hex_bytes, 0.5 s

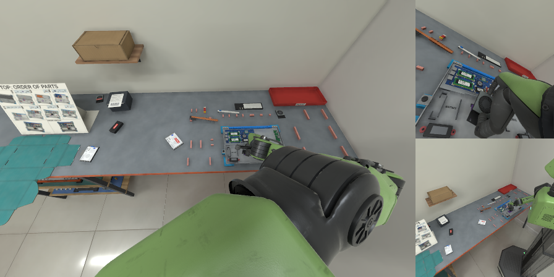R 211 665 345, -1 100 1, 29 -1 96, 28, tips 16 18 107, 16 78 108, 6 45 63, -10 42 56. Base. Camera 732, 0 86 52, 100 0 0

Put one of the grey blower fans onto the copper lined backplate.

66EACA8747A38616BADC9800800800800800800800800800800800800800800800
